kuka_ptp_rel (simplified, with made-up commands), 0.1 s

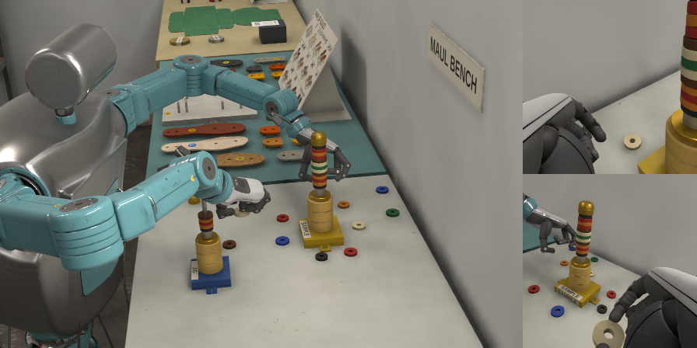R joints 121 38 -101 120 81 -39 72, 463 14 176, -23 44 -87, 87 49 2, 16, tips 17 25 107, 18 67 108, 6 45 63. L joints 106 77 -100 103 88 -36 45, 579 336 92, 8 -50 -87, -99 -13 -1, 32, tips 16 -15 108, 16 -79 108, 7 -44 74. Torso joints 193. Base. Camera 844 -1277 902, -23 87 -43, 97 23 -5

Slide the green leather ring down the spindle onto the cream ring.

R: PTP_REL {A1 1.18, A2 0.67, A3 1.02, A4 2.12, A5 0.33, A6 -1.18, A7 1.76}
R: GRIP(1.4)
L: PTP_REL {A1 -1.53, A2 -3.64, A3 0.50, A4 -6.12, A5 1.90, A6 0.89, A7 -1.69}
L: GRIP(31.3)
